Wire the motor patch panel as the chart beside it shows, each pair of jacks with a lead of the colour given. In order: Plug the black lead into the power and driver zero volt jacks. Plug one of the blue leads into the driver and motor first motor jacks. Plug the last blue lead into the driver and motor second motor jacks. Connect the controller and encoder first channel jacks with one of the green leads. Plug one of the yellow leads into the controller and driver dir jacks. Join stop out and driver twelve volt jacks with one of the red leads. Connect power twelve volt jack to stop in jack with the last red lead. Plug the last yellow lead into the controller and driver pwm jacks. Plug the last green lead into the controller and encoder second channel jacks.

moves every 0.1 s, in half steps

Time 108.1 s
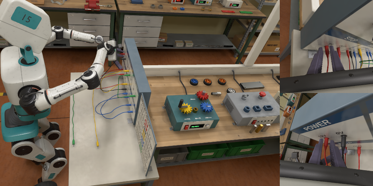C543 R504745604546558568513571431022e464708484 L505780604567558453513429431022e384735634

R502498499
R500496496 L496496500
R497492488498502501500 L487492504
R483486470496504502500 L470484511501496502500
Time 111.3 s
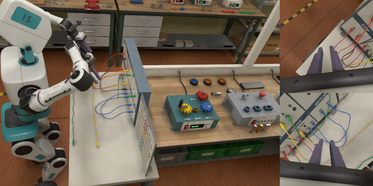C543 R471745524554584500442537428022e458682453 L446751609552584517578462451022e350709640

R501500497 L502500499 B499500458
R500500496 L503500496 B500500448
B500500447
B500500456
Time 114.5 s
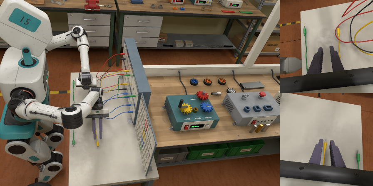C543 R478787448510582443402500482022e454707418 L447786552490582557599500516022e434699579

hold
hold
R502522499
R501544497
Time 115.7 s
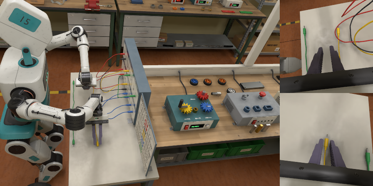C543 R478800447511582443402500482022e456713420 L447786552491582557599500516022e434699579

hold
hold
hold
hold
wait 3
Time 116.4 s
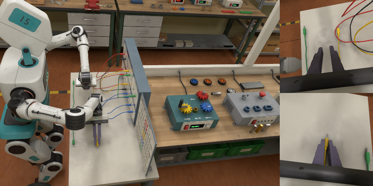C543 R478800448511581443402500482011e456713420 L447786552491582557599500516022e434699579

R502494495 L502500499
R504484485 L503500496
R503474470 L507500492
R501474457 L513500489
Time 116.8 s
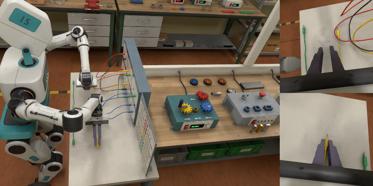C543 R479796443511582444402500482011e454711416 L448786551491582557599500516022e434700578

R504482445500502500500 L519500484
R504492436 L523500480
R503496434 L524500477
R502496437 L525500479
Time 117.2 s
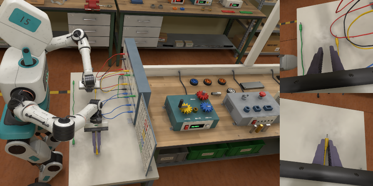C543 R479794429510582444402500482011e447711404 L453786546491582557599500516022e435701574

R502496437498502501500 L525500479
R504496436 L523500480
R505496437 L523500480
R501498444500502500500 L522500480
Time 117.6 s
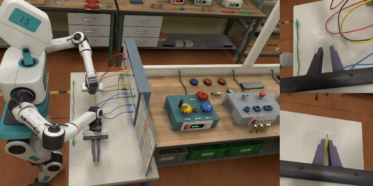C543 R480793415509582444401500483011e439712393 L458786542491582557599500516022e437703569

R501498457 L515502486
R502498472 L509502491
R500500487 L505500496
L502500499
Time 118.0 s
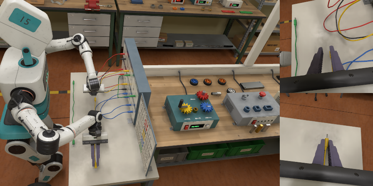C543 R480793410509582444401500484011e434714389 L460786540491582557599500516022e437705566

hold
hold
hold
L510520497500504500500
L519542493500506500500
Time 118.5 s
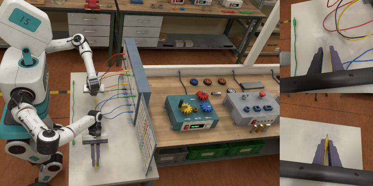C543 R480793410509582443401500484011e434714389 L461788540492582557599500515022e437706565

L518558491500506500500
L513560494500506500500
L507542496
L502520499
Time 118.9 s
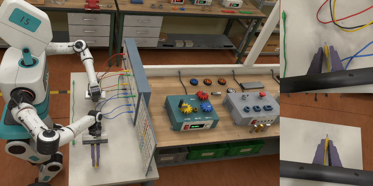C543 R480793410509582443401500484011e434714389 L464800538493582557599501511022e439713562

hold
L500504500
hold
L500504500500500500478
hold
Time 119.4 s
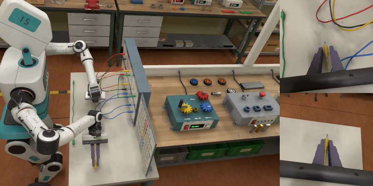C543 R480793410509582443401500484011e434714389 L464800538494581558599500511022e439713561

hold
L498504501498500501500
hold
hold
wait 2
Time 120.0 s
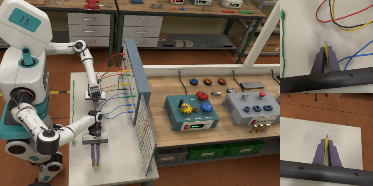C543 R480793410509582443401500484011e434714389 L464800538494582557599500511011e439713562

R496492506502494499500e495494498 L485496501500504500500
R493482512503488496500e483488488 L467488501497510499500
R486470522506480495500 L446472500498520496500e488452521
R480462532509474496500 L428460499498526496500
